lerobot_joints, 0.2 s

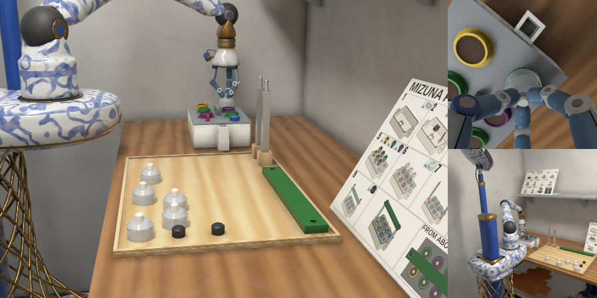R joints -54 60 -45 73 43 64 -2, 557 284 124, 0 0 -100, 99 12 0, 10, tips 0 -12 145, 12 7 145, -11 7 145. Torso joints 585. Base. Camera 315 -1283 394, 14 95 -28, 99 -15 0
{"j1.pos": -54.2, "j2.pos": 59.8, "j3.pos": -45.4, "j4.pos": 73.1, "j5.pos": 43.2, "j6.pos": 64.5, "j7.pos": -2.1, "grip.pos": 7, "thumb_x.pos": 0.0, "thumb_y.pos": -12.1, "thumb_z.pos": 144.9, "index_x.pos": 12.1, "index_y.pos": 7.2, "index_z.pos": 145.0, "middle_x.pos": -10.6, "middle_y.pos": 6.5, "middle_z.pos": 144.6, "t1.pos": 584.7, "forward.pos": 0.0, "left.pos": 0.0, "turn_left.pos": 0.0}

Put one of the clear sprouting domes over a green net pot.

{"j1.pos": -54.3, "j2.pos": 59.7, "j3.pos": -45.4, "j4.pos": 73.0, "j5.pos": 43.0, "j6.pos": 64.6, "j7.pos": -1.9, "grip.pos": 10, "thumb_x.pos": 0.0, "thumb_y.pos": -15.5, "thumb_z.pos": 145.2, "index_x.pos": 14.8, "index_y.pos": 8.4, "index_z.pos": 145.2, "middle_x.pos": -13.1, "middle_y.pos": 7.7, "middle_z.pos": 144.8, "t1.pos": 584.6, "forward.pos": 0.1, "left.pos": 0.2, "turn_left.pos": 0.0}
